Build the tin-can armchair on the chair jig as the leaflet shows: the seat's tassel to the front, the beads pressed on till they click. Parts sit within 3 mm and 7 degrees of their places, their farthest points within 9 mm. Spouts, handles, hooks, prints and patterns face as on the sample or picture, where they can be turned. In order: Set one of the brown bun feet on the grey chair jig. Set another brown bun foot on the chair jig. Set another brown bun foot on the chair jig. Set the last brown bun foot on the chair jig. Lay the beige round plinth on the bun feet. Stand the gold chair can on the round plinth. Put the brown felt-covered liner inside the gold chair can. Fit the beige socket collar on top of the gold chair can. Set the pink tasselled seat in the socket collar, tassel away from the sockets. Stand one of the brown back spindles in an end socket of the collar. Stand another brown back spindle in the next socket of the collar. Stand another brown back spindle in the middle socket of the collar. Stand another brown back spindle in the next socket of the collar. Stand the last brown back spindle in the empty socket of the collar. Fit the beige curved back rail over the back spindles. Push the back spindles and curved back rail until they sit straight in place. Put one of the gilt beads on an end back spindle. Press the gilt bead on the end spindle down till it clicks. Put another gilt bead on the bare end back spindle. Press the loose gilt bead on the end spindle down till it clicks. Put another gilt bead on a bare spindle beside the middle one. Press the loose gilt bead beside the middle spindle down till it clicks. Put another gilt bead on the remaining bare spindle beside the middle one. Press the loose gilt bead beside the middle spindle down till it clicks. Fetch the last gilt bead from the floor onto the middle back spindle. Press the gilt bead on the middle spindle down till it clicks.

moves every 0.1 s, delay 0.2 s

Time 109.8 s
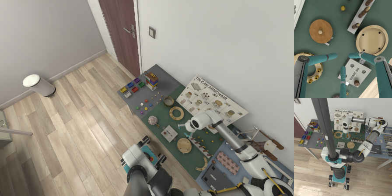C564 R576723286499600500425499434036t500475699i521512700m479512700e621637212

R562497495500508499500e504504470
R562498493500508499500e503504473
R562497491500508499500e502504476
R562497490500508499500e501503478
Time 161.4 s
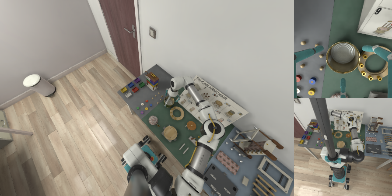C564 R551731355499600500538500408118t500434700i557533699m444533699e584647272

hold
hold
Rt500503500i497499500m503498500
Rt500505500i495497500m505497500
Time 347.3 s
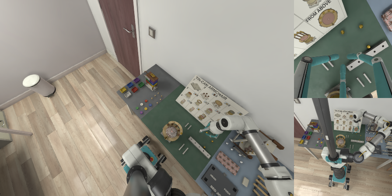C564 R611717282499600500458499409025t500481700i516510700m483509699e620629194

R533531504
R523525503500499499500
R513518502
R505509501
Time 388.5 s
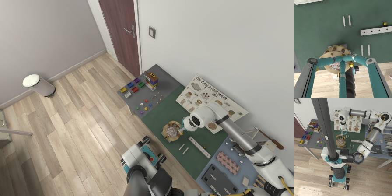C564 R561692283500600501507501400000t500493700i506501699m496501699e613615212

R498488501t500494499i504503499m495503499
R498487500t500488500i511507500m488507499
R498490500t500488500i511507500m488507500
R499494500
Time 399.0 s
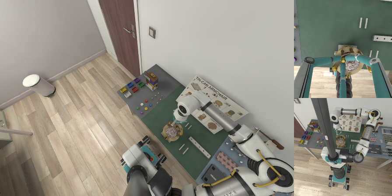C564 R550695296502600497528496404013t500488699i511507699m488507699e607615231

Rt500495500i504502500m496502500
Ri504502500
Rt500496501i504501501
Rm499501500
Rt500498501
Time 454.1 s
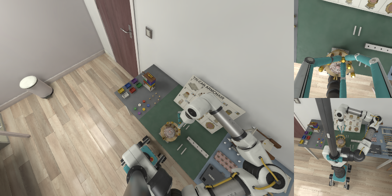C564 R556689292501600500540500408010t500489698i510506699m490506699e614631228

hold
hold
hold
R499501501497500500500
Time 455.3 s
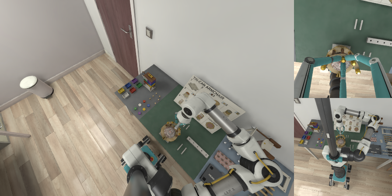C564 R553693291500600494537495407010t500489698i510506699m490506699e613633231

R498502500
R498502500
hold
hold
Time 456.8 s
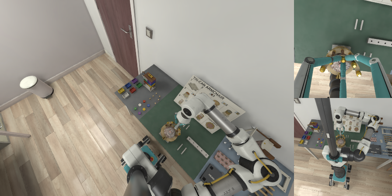C564 R553695291500600495537495407010t500489698i510506699m490506699e614634231

Rt500498500i501501500m499501500
Rt500498500i502501500m498501500
Rt500495500i504502500m496503500
Rm496502500
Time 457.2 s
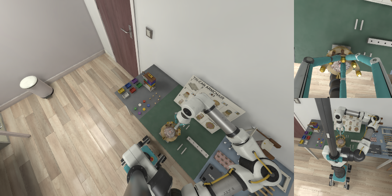C564 R553695291500600495537495407015t500487699i512508699m488507699e614634231

Rt500496500
Rt500498501m498500500
Ri501500500
hold
hold
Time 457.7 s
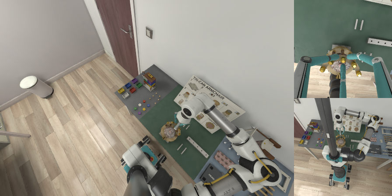C564 R553695291500600495537495407025t500481700i516510699m484509699e614634232

R499495500501500500500
R499490499503500500500
R499487499504500500500
R499487498505500499500
R498491499
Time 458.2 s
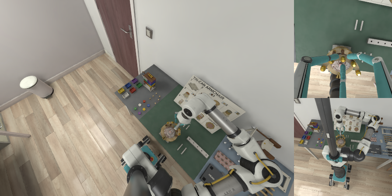C564 R553694291499600496537497407025t500481700i517510699m483509699e614633231

hold
hold
Rt500503500i498499500m502499500
Rt500506500i496498500m504498500
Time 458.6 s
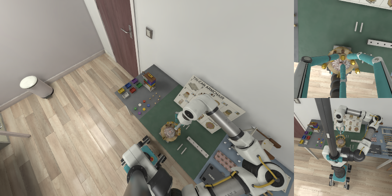C564 R553691291500600500537500407025t500481700i517510699m483509699e614632229

Rm504498500
Rt500506500i496498500m504498500
Rt500506500i496498500m504498500
Rt500506500i496498500m504498500
Rt500506500i496498500m504498500
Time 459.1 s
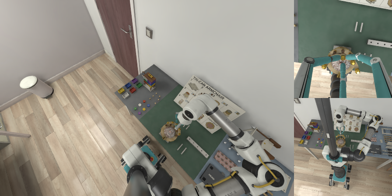C564 R553691291500600500537500407015t500487700i513507699m487507699e614632229

Rt500506500i496497500m504498500
Ri496497500m504498500
Ri496497500m504498500
Ri495497500m504497500
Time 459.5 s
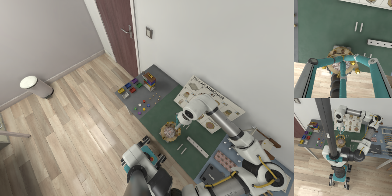C564 R553691291500600500537500407002t500495700i508505699m492505699e614632229

Rt500503499i498498499m502498499
Rt500506497i494496497m506496497
Ri493496497
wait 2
R498501501
R498503502
R498505501
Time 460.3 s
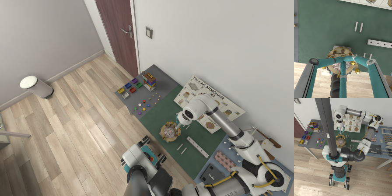C564 R553691291500600500537500407000t500496699i505504700m494504699e614632229

R498505500
R497505498
R497506498t500509497i489493495m511493496
R498507499m510493496
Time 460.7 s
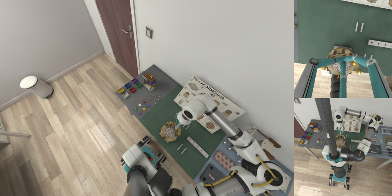C564 R553693291500600500537500407000t500496699i505504700m494504699e614633229

R498508499t500509498i491493496m509494496
hold
hold
hold
R499509498
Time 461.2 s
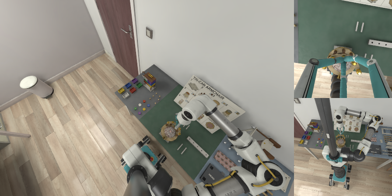C564 R553693292500600501537501407000t500498699i505505700m495505699e615633229

R499510498
hold
R498511498
hold
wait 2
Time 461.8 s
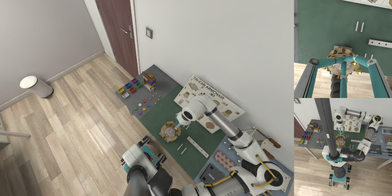C564 R553693292500600501537501407000t500498699i505505700m495505699e615633229

R499511499
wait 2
R498511498
R498512498
R498513498
hold
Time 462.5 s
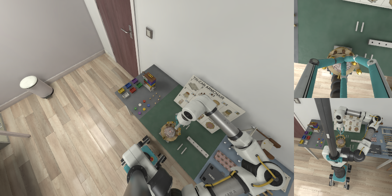C564 R553693292500600501537501407000t500499699i505506700m495506699e615633229

hold
R499514498
R498515498
R498516498
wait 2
R499517498
R499518498
R499519498
R498520498
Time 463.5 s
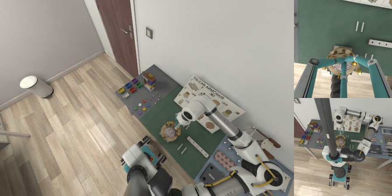C564 R553693292500600501537501407000t500499698i506506699m495506699e615633230

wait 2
R499518498
R499516499
R500513499
R500510499
R500507500
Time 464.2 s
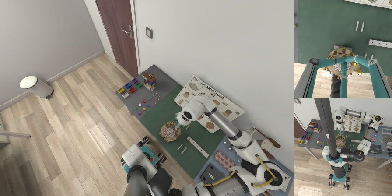C564 R553693292500600501537501407000t500499698i506506699m495506699e615633230

R500503500
R500499501
R499495501i491492496
R499491501t500501499i496495498m504495498
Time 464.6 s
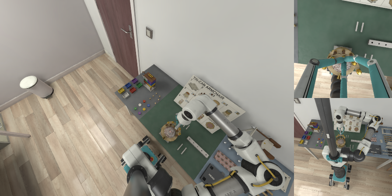C564 R553693292500600501537500407000t500499699i505505700m495506699e615633229

R498488500t500491499i505501499m495501499
R498488500t500484500i511505500m489505501
R498491500t500486500m489506501
R499494500
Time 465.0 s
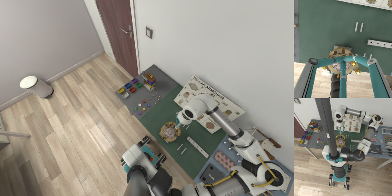C564 R553690292500600500537500407003t500493699i507504699m493504698e614632229

hold
Rt500499500
hold
hold
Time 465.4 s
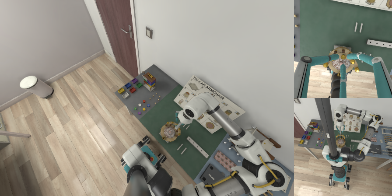C564 R553688292500600500537500407026t500481699i516509700m483510700e614631229

R498504499
R498509498
R498513498
R498514498
R498514499
R498512500
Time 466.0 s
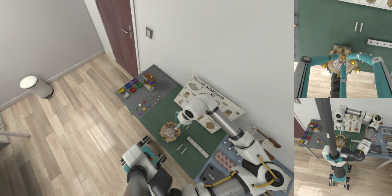C564 R553691291500600500537500407026t500481699i516509700m483510700e614632229

R499508500
R499504500
hold
Rt500502500i497498500m503498500
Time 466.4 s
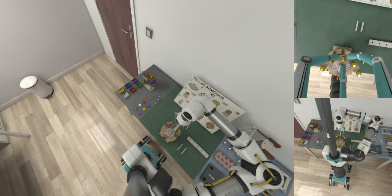C564 R553695291500600500537500407026t500481699i516509700m483510700e615634229

Rt500505500i495497500m505497500
hold
Rt500505500i495497500m505497500
Rt500505500m504498500
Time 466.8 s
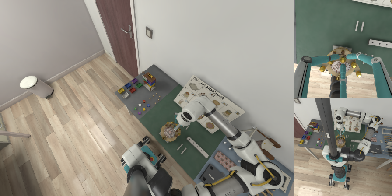C564 R553695291500600500537500407020t500483699i514508700m485509700e615635229

Rt500502499i496498498m504497498
Rt500507497i489494495m511494495
Rt500512495i482490492m517490492
Rt500514495i482490492m519490492
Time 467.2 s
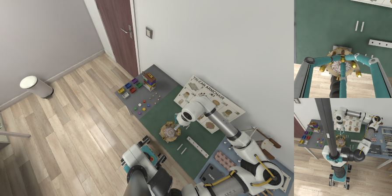C564 R553695291500600500537500407012t500487699i510506700m489506700e615635229

Rm518490492
hold
Ri483490492
hold
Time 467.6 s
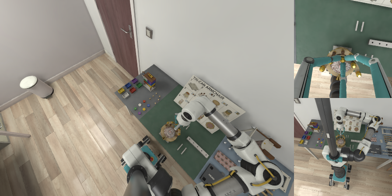C564 R553696291500600500537500407010t500488698i509505699m490506699e615635229

hold
R498498500
hold
R499497500
R499497500
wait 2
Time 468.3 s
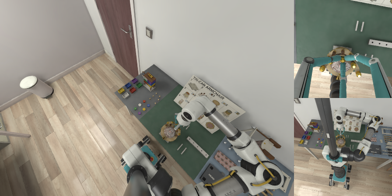C564 R553695291500600500537500407010t500488698i509505699m490506699e615635229

hold
hold
R499499501
R499500501
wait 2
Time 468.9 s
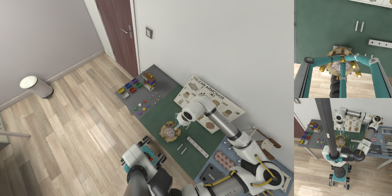C564 R553695291500600500537500407010t500488698i509505699m490506699e615634229

R498500501
R498501501
hold
R499501500
hold
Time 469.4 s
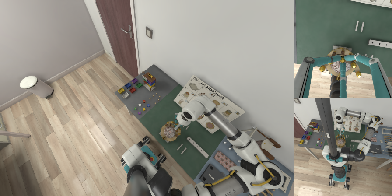C564 R553695291500600500537500407010t500488698i509505699m490506699e615635229

hold
hold
hold
Rt500510497i487492495m513493495
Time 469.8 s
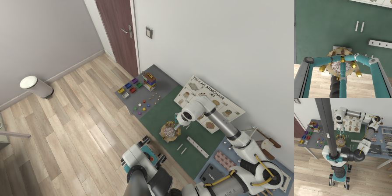C564 R553696291500600500537500407010t500488698i509505699m490506699e615635229

Rt500503499i496497499m505497499
Rt500499500i501500500m499500500
Rt500499500i501501500m499501500
Rt500498500i501501500m499501500
Rt500498500i502501500m498501500
Rt500496500i503502500m497502500
Rt500497500i504502500m496502500
hold
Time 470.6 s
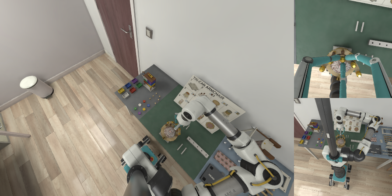C564 R553696291500600500537500407016t500485699i512507699m488507699e615635229

Rt500499501i503501500m498501500
R498498500t500499501i502501500
R498493500
R498487500t500497500i502502500m498501500
R496479498t500492500i507504500m493504500e499489496
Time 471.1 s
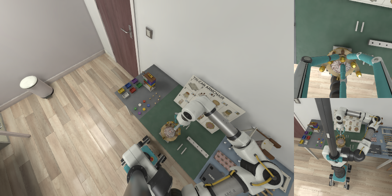C564 R553696291500600500537500407024t500482700i516509699m484509699e615635229

R494473496t500486500i511507500m488507500
R492470494t500484500i514508500m485509500
R490470493t500486500i512507500m487507500
R490471492
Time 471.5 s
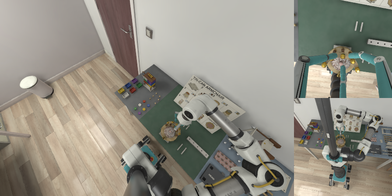C564 R552690290500600500537500407040t500473700i523513699m478513699e614631229

R489472492i504502500
R489472491e496483495
R489472491e494477492
R491475493e494474488
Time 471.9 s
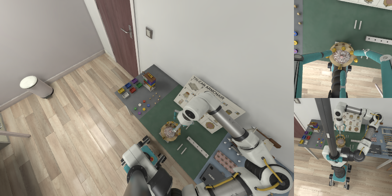C564 R550680288500600500537500407067t500460700i534520699m465520699e612626229

R492479494e494478490
R494484496
R495489497
hold
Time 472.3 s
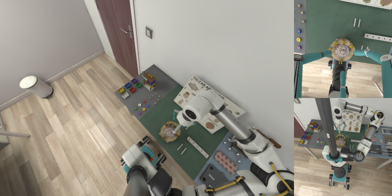C564 R546670285500600500537500407068t500459700i535520699m465520699e609616226

hold
hold
R498499500
hold
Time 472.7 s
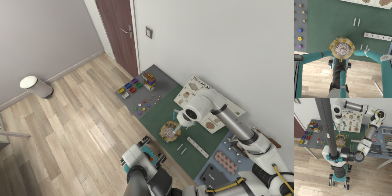C564 R546668284500600500537500407068t500459700i535520699m465520699e609615226

hold
hold
hold
hold
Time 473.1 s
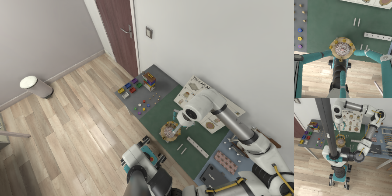C564 R546668284500600500537500407068t500459700i535520699m465520699e609615226

R498499500
hold
hold
hold
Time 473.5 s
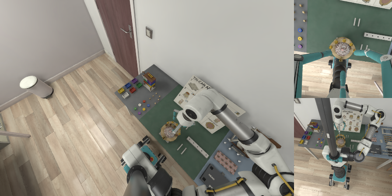C564 R546668284500600500537500407068t500459700i535520699m465520699e609615226

done
